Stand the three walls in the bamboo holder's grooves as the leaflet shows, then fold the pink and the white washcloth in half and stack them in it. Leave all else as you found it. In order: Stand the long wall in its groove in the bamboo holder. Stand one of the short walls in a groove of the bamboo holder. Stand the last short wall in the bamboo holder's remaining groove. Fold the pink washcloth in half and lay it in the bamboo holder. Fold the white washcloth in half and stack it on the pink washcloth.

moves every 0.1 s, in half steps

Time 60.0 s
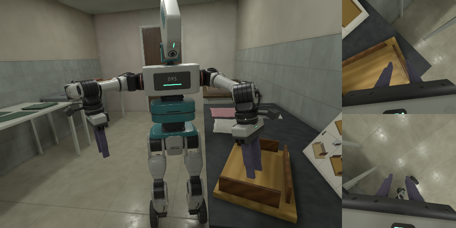C518 R427588412504600502441500581045e379533470 L563594377514598485425500434045e583542455

R549504501504514494500 L512500504506534504500
R549504501504514494500 L515502505505536502500
R549502501502512495500 L512502504503536503500
R548502502502512495500 L512502504505534502500
R549504501502514495500 L513500506505534502500
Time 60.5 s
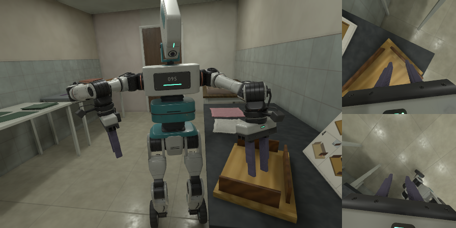C518 R440589413509600505452500588045e384534465 L566595378506599486407500462045e587543457

R549506501502514495500 L515500505505534502500
R549504501502514495500 L515502505507536502500
R549502501502512495500 L513500506507536502500
R549504499502512495500 L513500506507536502500
R549504501502514495500 L515502505504534500500
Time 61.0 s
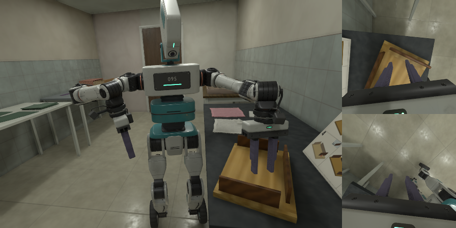C518 R454591413514599505464500593045e390535460 L570595380500600491400500495045e589541457

R549504501502514495500 L513502506504534500500
R549502501502512493500 L515502505506536498500
R549502499500512494500 L515500505506536498500e499484496
R549504499500514496500e520496486 L515500505506534498500
R549504501502514495500e522496485 L517500505506534498500
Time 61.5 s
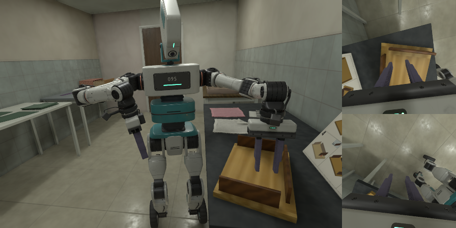C518 R468591413519598505476500597045e395536456 L574595381499600496404500529045e589539457

R549502499502512493500 L515500505506536498500
R549504499500512494500 L515500505506536498500
R549502501500514496500 L515500507506534498500
R549502501500514496500 L517502506505534496500
R549504499500512494500 L517502505505536496500
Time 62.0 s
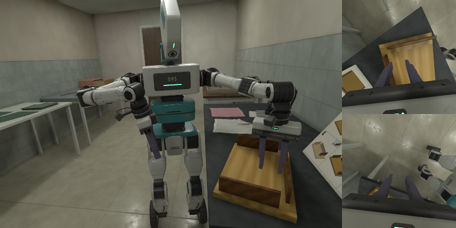C518 R481592413524597503488500599045e402537452 L579596383501600502419500559045e587537456

R549504499500512494500 L517500505505536496500
R549502499500514494500 L517500505505536496500
R549502499500514494500 L517500505504534494500
R549504499500512494500 L517500505502534495500
R549504499500512494500 L517502505502534495500
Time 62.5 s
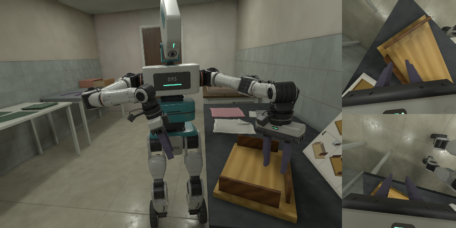C518 R495593412530595500501500600045e409539449 L583595384506600504443500582045e586536455

R545504500500512496500 L517502505504532494500
R538502499500510496500 L514500503503528497500
R530502500500508496500 L511500502501522497500
R522500501499506498500 L510502503501516497500
R515500499499504498500 L505500502501510497500
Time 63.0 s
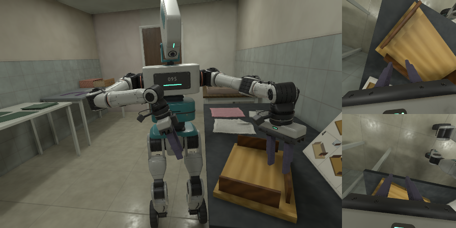C518 R503594412533595497509500600045e414540447 L587596385511599504463500593045e588536456

hold
L500500500
hold
hold
B500500501
B500500506
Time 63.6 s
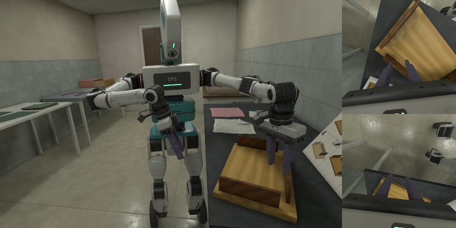C518 R504594412533594497509500600045e415540447 L587596385511599504463500593045e588536456

B500500512
B500500518
B500500523
R503500501 B500500529
L502500499 B500500535
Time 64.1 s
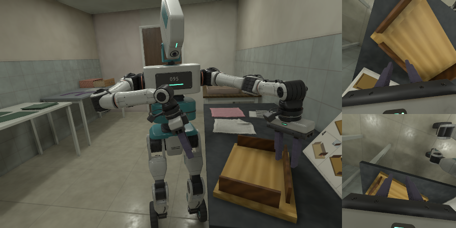C518 R513594413533594500502500600045e422540441 L598596392511599505456500590045e594536463

L503500501 B500500541
B500500546
B500500551
B500500556
B500500560
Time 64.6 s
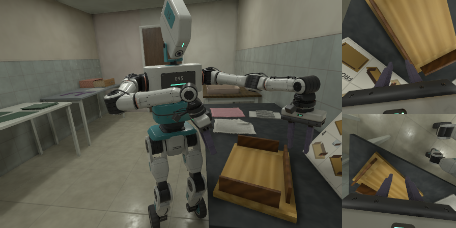C518 R536594418533594506483500599045e440540429 L623596413510599507441500580045e606536482

L501500502 B500500564
R502500499 L501500502 B500500568
B500500571
B500500574
B500500577
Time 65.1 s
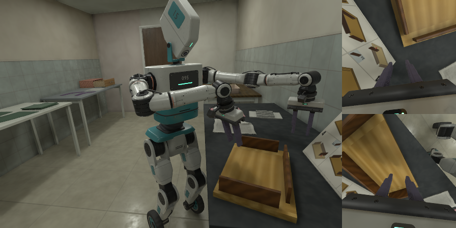C518 R569594434530594515455500589045e471540418 L653596455507599509420500560045e617536513

L501500502 B500500580
B500500581
B500500582
B500500583
B500500584
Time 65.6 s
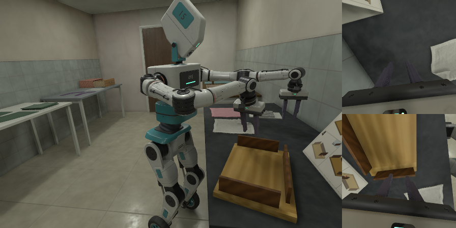C518 R597594462523594524430500571045e509540416 L671596508504599511405500532045e618536552

B500500584
B500500584
B500500583
B500500582
B500500580
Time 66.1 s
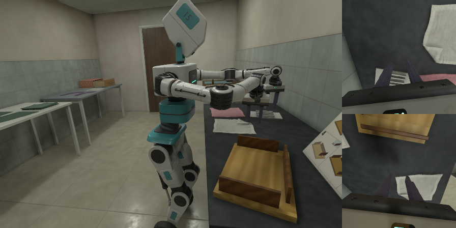C518 R616594497515594530411500545045e546540426 L671596565500599512400500500045e607536589

B500500578
B500500575
B500500572
B500500569
B500500566
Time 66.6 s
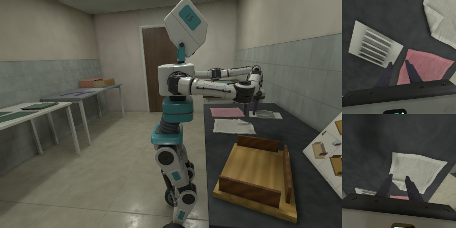C518 R622594532506594533402500519045e576540444 L657596612497599511404500473045e588536618

B500500562
L501500497 B500500557
B500500552
R499500498 B500500548
B500500543
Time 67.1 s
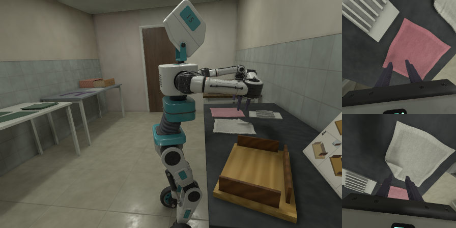C518 R620594557499594533400500498045e594540463 L638596643495599510412500453045e569536635

B500500537
B500500531
B500500526
B500500520
L502500499 B500500514
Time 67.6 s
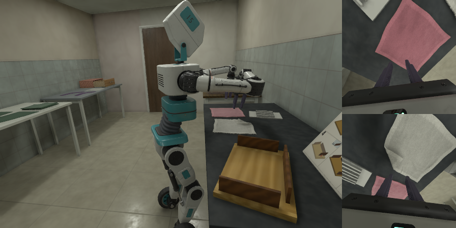C518 R617594570496594533401500488045e601540475 L626596657494599510417500445045e557536643

R501500497 L503500497 B500500508
hold
hold
hold
hold
R500500504500502500500 L499500503500504500500
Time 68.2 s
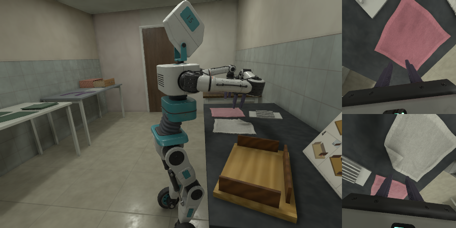C518 R617594571496594533401500487045e602540476 L626596657493599510417500444045e556536643

R497500510 L499500503500508500500
R496502518502504499500 L498500505503514501500
R495502527504508500500 L496500508503520503500
R494502534504510500500 L496502512503526503500
R492502541504512500500 L497500514504530500500
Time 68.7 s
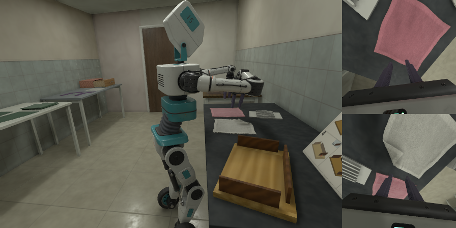C518 R616594576497593535400500493045e602541479 L625596659494599513409500458045e555536644

R490504547504514500500 L495500515504534500500
R491504546506514500500 L493500515505536502500
R491502546506514500500 L495502515507536502500
R491502546506514500500 L497502514507534502500
R491504546506512500500 L495500517506534500500
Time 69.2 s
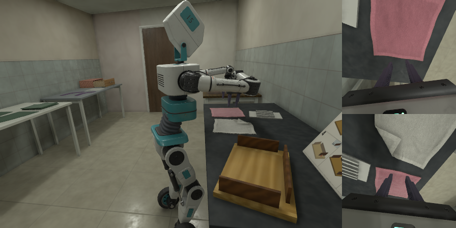C518 R614595589502592540400500506045e602542488 L624596663498598520401500490045e550538650

R493504543506512498500 L497500514504534500500
R492502537504512499500 L496500512504528500500
R494500530504508500500 L497500510504522499500
R497500520504506499500 L498500507502516499500
R499500513502504499500 L500500504501510502500
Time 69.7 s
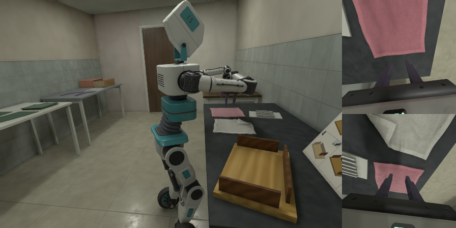C518 R612596598507590543401500515045e601543495 L623596667504597524401500514045e546539654

hold
hold
hold
R500512506 L499512498
R501528515 L497526497
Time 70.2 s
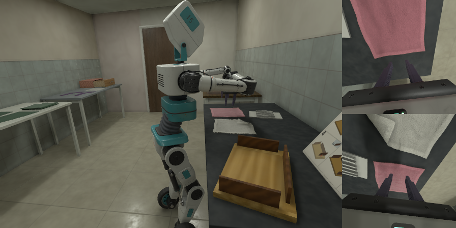C518 R612596599507590543401500516045e601543496 L623596667503597524401500516045e546539654

R503548525500498500500 L495546498500498500500
R506562532 L495562498499496498500
R506572532500498500500 L495572498e492524503
R503570526 L495572498500498500500
R501560515502498499500 L497562497
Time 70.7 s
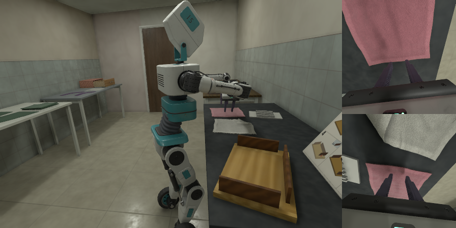C518 R613613607506590543401500514045e597551504 L622613666503597524401500514045e544545654

R500550506 L499550498
R503538501 L500538500
R500526500 L500526500
R500516500 L500516500
R500510500 L500508500
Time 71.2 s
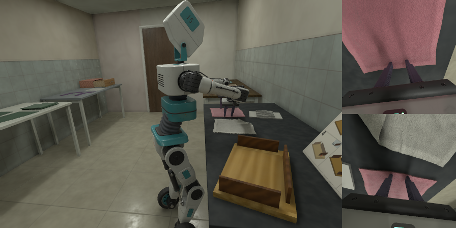C518 R614622608506590544401500513045e596555505 L621623666503597524401500514045e545550653

L500506500
hold
R500508500498500501500
hold
R498508501498500501490 L500504500500500500490
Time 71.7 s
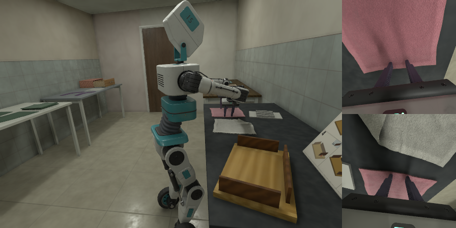C518 R614622608506590544401500514045e596555505 L621623666504597524401500514045e544550653

R498508501500500500490 L500504500500500500490
R500508500500500500490 L500504500500500500490
R499508498498500501490
R499508498498500501490 L500506500500500500490
R499508498498500501490 L500504500500500500490
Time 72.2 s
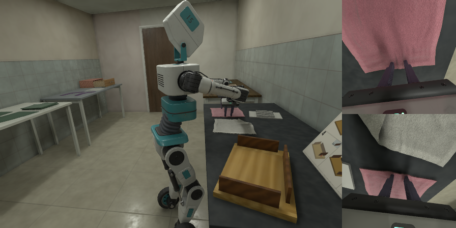C518 R613622608506590544401500513035e596555505 L621623665504597524401501514027e544550653

L500504500499500503490
R499508498498500501490 L501504502499500503490
R501508497498500501490 L501504502500500500490
R501508497498500501491 L501504502500500500492
R501508497498500501491 L500504500500500500492
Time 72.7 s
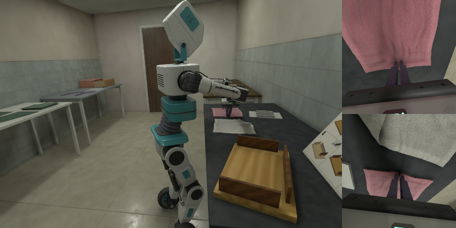C518 R614622608506590544401500513008e596555505 L621623665503597524401500514006e545550653

hold
R499508498
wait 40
R499502498 L501500502
R499496498 L501492502
R501486497500500500495 L500482500
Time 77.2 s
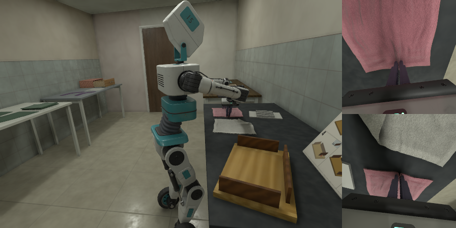C518 R613622608506590543401500513007e596555505 L621622666503597524401500514005e544550653

R502478499 L500474500
R500478500 L500474500
R498484501 L500482500
R500490500
hold
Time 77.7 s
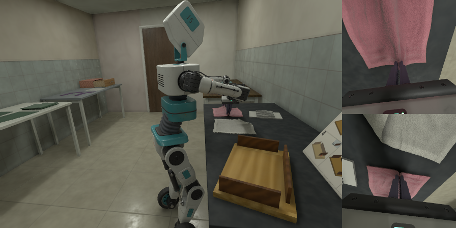C518 R613617608506590544401500513004e597553504 L621617665503597524401500514005e544547654

hold
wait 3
R500494500 L500492500
R500484500 L500482500
R500470500 L501470502
R500458500 L501458502
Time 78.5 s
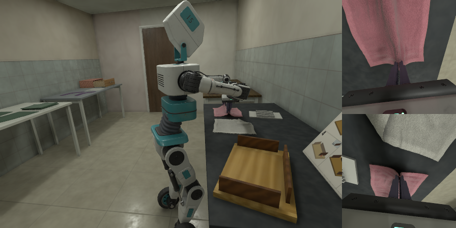C518 R613615608506590544401500513004e597551504 L621615665503597524401500514005e544546654

R502440499 L500440500
R501426497 L499426498
R502418495498500501500 L500418496
R504414492496498501500 L502414493498498501500
R508412482496496501500 L506412483496496501500
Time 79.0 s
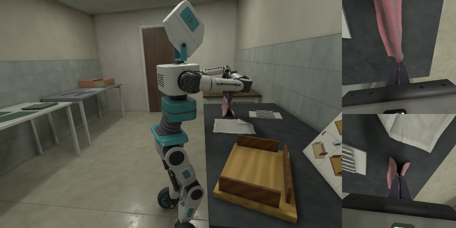C518 R614593607506590543401500513004e599541504 L622593665503597523401500513005e545538655

R517414470494496502500 L509414471494496502500e520452484
R526422454492494501500 L511422455492494501500
R532432441487492500500 L514432446490492502500
R538444430485490501500 L519444431485490501500
R544458422484488502500 L522456421485488501500
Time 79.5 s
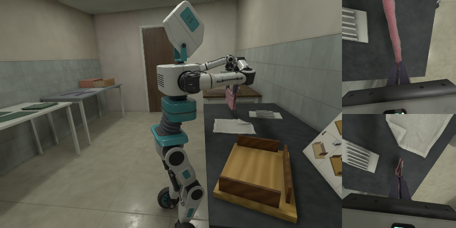C518 R621573594503594535400500507004e601529499 L625573652501599514400500507005e552527648

R547470414483488500500 L524470414484488502500
R549480409481488501500 L524480410483488500500
R553488406481486501500 L523488408483488500500
R551494407480486499500 L525494407482486498500
R553498406480486497500 L527496405480486499500
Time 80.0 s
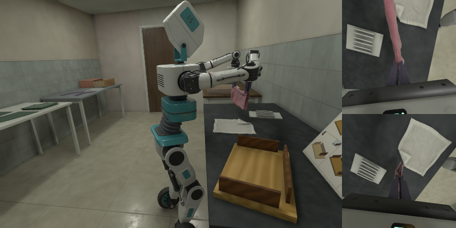C518 R635568569499598519400500494004e602523492 L632568627500600498400500495005e561524635

R554500405480486497500 L526500403480486499500
R554502403480486497500 L526500403482486498500
R554500403480488497500 L526500403482488496500e515500467
R554500403479486495500 L527498400482488496500
R554500405479486495500 L528500402482486496500
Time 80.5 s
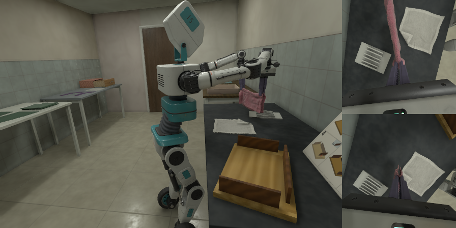C518 R649567543500600501402500482004e602519486 L639567599503598481402500482005e566525623

R554502403479486495500 L527500400481486494500
R554502405479486495500 L527500400481486494500
R553500406481486494500 L526500403481486494500
R550500411481486494500 L525500407483486494500
R544500424483488494500 L522500421485488495500
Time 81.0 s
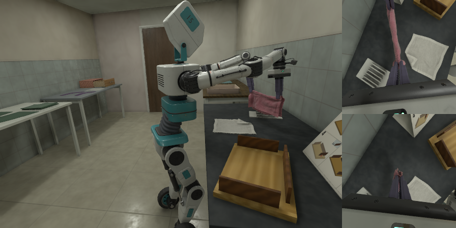C518 R663568517505599484405500469004e602517483 L645568572511593465405500469005e569528614

R535500440487490494500 L518500438488492496500
R524500457490494495500 L514500458492494496500
R516500473492496496500 L510498475495496498500
R508500486 L504498492
hold
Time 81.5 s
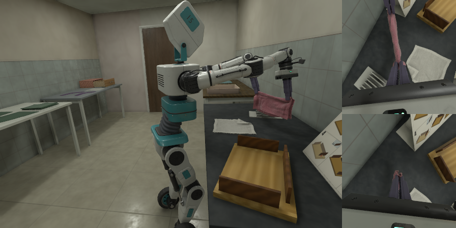C518 R669567507509597477407500464004e602517482 L648567560515590459407499465005e570529608

hold
L502500506
hold
hold
hold
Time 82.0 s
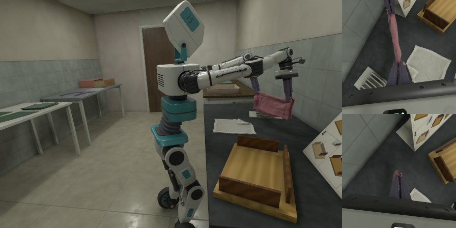C518 R669567506509597477407500464004e602517481 L649568560515590458407499464005e570529608

hold
hold
B500500499
B500500493
B500500483
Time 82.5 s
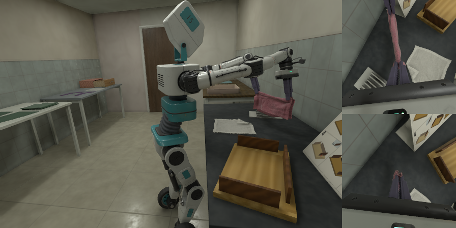C518 R669567505509597477406500465004e601517481 L649568559515590458406499465005e570529608

B500500471
R501502497 L499500503 B500500461
R499502496 B500500451
L501500504 B500500443
R499500498 B500500436
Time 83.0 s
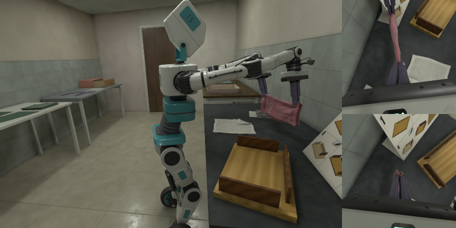C518 R663567482506597476403500478004e591517464 L650568538509590457402499478005e581529595

R499500498 B500500431
L501498504501500497500 B500500426
B500500423
R498500501500502500500 B500500422
B500500423
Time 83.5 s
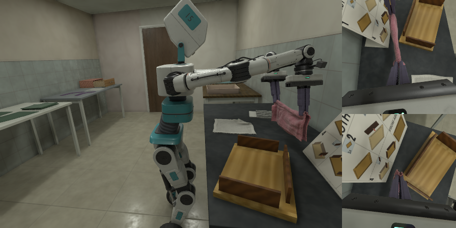C518 R638567433498597476400500509004e566517440 L643568491496590456400500509005e594529569

L502500506500500500495 B500500425
R500500500 B500500428
B500500433
B500500439
B500500447
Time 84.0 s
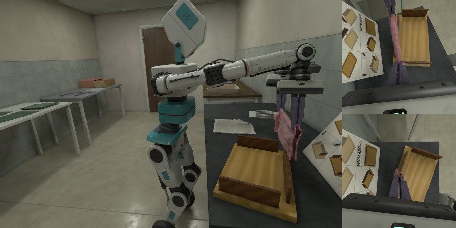C518 R606567400492597477406500535004e538517425 L626568454484590459406499535004e599529542

R501500502 B500500456
B500500466
L505500507 B500500476
R503500501 B500500487
L507500506
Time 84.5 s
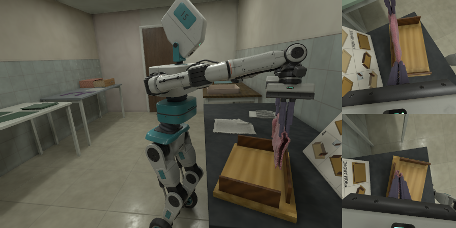C518 R589567388489597478411500546004e525517422 L615568439479590461411499545004e599530531

R503500501
hold
hold
R497500499499500498500
R499500498
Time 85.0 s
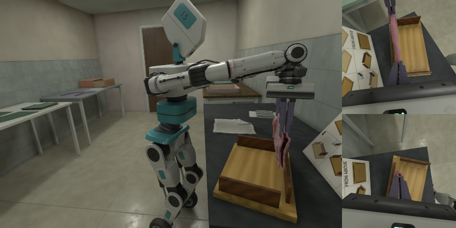C518 R590567389489597478411500545004e525517421 L616568440479590461411500545004e599530531

hold
hold
R500500500497500499500 L500500500500500500500
hold
R499500498500500500500
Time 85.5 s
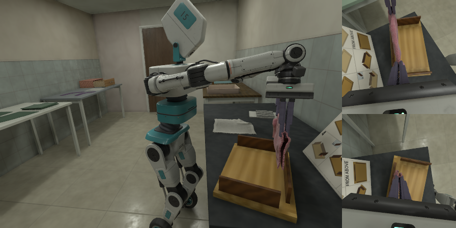C518 R590567389490597478411502545004e525517421 L616568440479590461411499545004e599530531

hold
hold
hold
hold
hold
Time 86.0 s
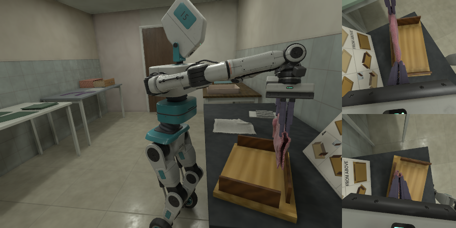C518 R590567389490597478411501545004e525517421 L616568440480590461411500545004e599530531

hold
hold
hold
hold
R492502495498502501500 L496502495500502500500
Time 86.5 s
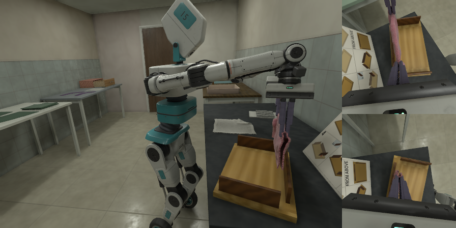C518 R590567389490597478411501545004e525517421 L616568440480590461411500545004e599530531

R483506489498504501500 L491504488500504500500
R479518482501506502500 L489516481
R480532480501506502500 L490530480501504497500
R489550483 L497550482501504497500
R495564487497504499500 L503564486499504498500
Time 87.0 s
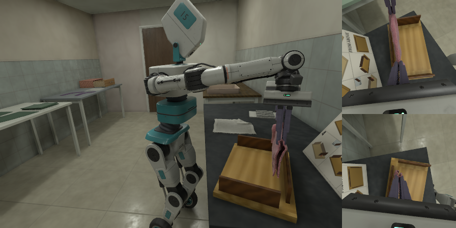C518 R586574385489597479412501548004e521520417 L614574435479590462412500548004e595530526

R495570493497502497500 L502570495499502496500
R492568501496500495500 L497568503497500492500
R484560508495500491500 L485562512494500489500
R473554514493502488500 L477556517493500488500
R466552517493502486500 L469552520493500486500
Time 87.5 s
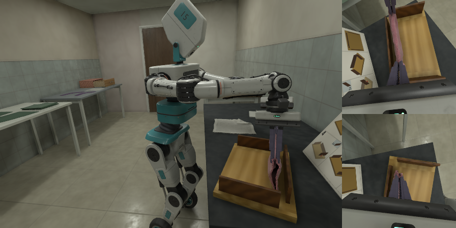C518 R583590385494597475413507548004e511529410 L612590435484590459413507548004e600547535

R464550518493500486500 L465550521493502486500e521554556
R463548520493500486500 L464548524493502486500
R463546520490500485500 L464546524493500486500
R461542521490500485500 L462544525493500486500
R459538522492502484500 L460538524492500484500
